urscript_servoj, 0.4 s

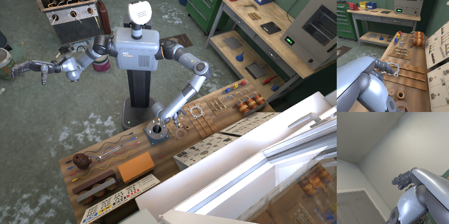R joints -7 42 23 139 -31 -55 130, 453 -462 629, 98 -8 17, -15 -89 43, 96, tips 17 -13 122, 29 106 123, 6 107 125, -18 107 121. L joints 97 62 -111 101 -93 103 36, 466 304 244, 37 49 -79, 86 -51 9, 63, tips 17 7 123, 29 -102 125, 6 -44 75, -13 -40 67. Torso joints 743. Base. Camera 987 66 1344, -46 13 -88, 4 99 12
servoj([-0.1253, 0.7363, 0.4043, 2.4281, -0.5449, -0.9659, 2.2704]) # right
rq_move(0) # right
set_thumb([0.017, -0.013, 0.122]) # right
set_index([0.029, 0.106, 0.123]) # right
set_middle([0.006, 0.107, 0.125]) # right
set_ring([-0.018, 0.107, 0.121]) # right
servoj([1.6974, 1.0784, -1.9409, 1.7547, -1.6219, 1.8049, 0.6356]) # left
rq_move(87) # left
set_thumb([0.017, 0.007, 0.123]) # left
set_index([0.029, -0.102, 0.125]) # left
set_middle([0.006, -0.044, 0.075]) # left
set_ring([-0.013, -0.040, 0.067]) # left
set_torso([0.743])
set_base([0.000, 0.000, 0.0000])

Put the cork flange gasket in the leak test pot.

servoj([-0.1261, 0.7358, 0.4054, 2.4279, -0.5444, -0.9649, 2.2706]) # right
servoj([1.5926, 1.1082, -1.9390, 1.6384, -1.6118, 1.6743, 0.3171]) # left
rq_move(169) # left
set_thumb([0.017, -0.016, 0.108]) # left
set_index([0.027, -0.081, 0.113]) # left
set_base([0.000, 0.000, 0.0004])
